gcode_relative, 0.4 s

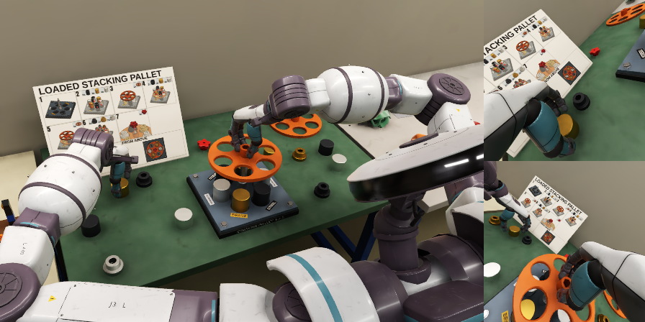R 676 64 193, 1 0 -100, 97 25 1, 21, tips 22 38 153, 34 79 154, 8 82 154. L 807 402 42, 0 0 -100, -94 35 0, 62, tips 21 -17 153, 34 -99 154, 9 -99 154. Base. Camera -185 485 921, 70 -34 -63, -37 -92 8

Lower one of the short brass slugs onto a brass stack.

T1 G91 G1 X0.5 Y0.1 Z-9.5 A0.0 B0.0 C0.0 S6.8
T2 G91 G1 X0.6 Y0.0 Z-2.8 A0.0 B0.0 C0.0 S61.9
